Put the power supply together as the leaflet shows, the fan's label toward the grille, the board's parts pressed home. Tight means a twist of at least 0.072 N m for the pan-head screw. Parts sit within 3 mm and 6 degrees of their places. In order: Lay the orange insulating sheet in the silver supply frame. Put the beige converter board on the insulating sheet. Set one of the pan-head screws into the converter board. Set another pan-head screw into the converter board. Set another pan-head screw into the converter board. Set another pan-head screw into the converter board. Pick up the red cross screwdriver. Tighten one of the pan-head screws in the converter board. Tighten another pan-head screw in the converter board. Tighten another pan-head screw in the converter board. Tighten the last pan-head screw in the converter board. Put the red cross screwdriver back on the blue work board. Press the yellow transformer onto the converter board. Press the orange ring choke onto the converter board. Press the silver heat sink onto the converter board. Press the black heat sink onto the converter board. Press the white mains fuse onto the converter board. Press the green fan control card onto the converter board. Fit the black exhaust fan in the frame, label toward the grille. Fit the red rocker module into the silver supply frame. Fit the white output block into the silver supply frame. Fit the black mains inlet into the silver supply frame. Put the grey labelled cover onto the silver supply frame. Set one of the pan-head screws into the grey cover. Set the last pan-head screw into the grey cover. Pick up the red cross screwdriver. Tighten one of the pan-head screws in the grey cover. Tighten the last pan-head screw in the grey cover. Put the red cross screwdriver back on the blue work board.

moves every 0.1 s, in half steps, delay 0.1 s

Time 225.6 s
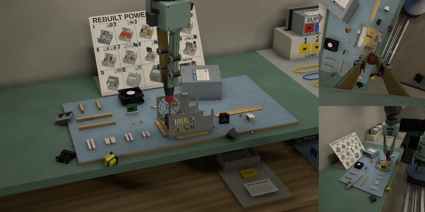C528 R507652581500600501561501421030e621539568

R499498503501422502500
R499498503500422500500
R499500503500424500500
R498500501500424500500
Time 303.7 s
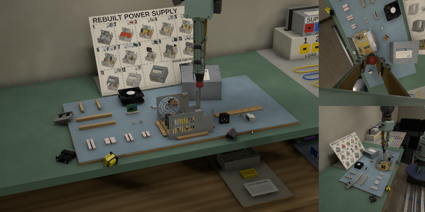C528 R531654608498600500537500593030e638523582

R500504500500582500500
R501504497500582500500
R502504499500580500500
R502504499500580500500
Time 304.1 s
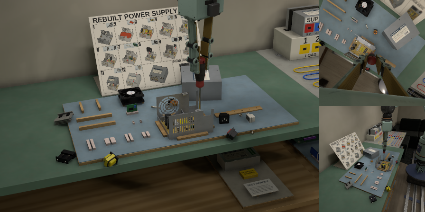C528 R532654608499600502584500555030e638523581

R500504500500580500500
R500504500500582500500
R502504499501582502500
R499504498501580502500
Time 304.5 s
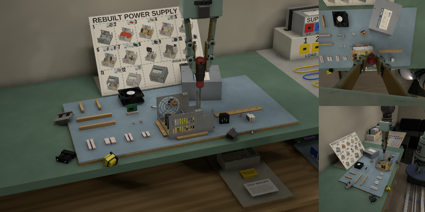C528 R532654608500600502600500497030e638523581

R499504498500580500500
R497504499500582500500
R500504500501582502500
R502504499501580502500
